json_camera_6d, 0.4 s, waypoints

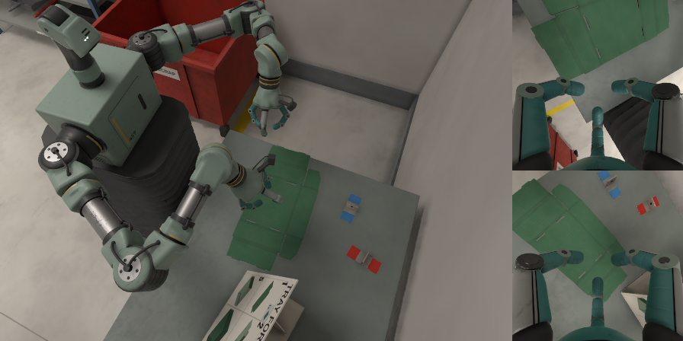R 36 74 936, 55 39 74, -3 89 -45, 43, tips 0 -30 136, 25 15 132, -25 15 132. L 33 -129 1073, -4 81 59, -22 57 -79, 43, tips 0 31 136, 25 -14 132, -25 -14 132. Base. Camera 1867, -4 -50 -87
{"right": {"position": [0.036, 0.074, 0.936], "rotation": [0.835, -0.224, -0.503, -0.028, 0.895, -0.445], "gripper": 0.043, "thumb": [0.000, -0.030, 0.136], "index": [0.025, 0.015, 0.132], "middle": [-0.025, 0.015, 0.132]}, "left": {"position": [0.033, -0.129, 1.073], "rotation": [0.975, 0.159, -0.154, -0.218, 0.566, -0.795], "gripper": 0.043, "thumb": [0.000, 0.031, 0.136], "index": [0.025, -0.014, 0.132], "middle": [-0.025, -0.014, 0.132]}, "base": [0.000, 0.000, 0.000]}

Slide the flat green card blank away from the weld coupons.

{"right": {"position": [0.044, 0.108, 0.971], "rotation": [0.885, 0.070, -0.461, -0.278, 0.874, -0.400], "gripper": 0.032, "thumb": [0.000, -0.028, 0.133], "index": [0.022, 0.013, 0.130], "middle": [-0.022, 0.013, 0.131]}, "left": {"position": [0.045, -0.091, 1.079], "rotation": [0.965, 0.198, -0.171, -0.254, 0.556, -0.791], "gripper": 0.033, "thumb": [0.000, 0.028, 0.133], "index": [0.022, -0.013, 0.130], "middle": [-0.022, -0.013, 0.130]}, "base": [0.000, 0.000, 0.000]}
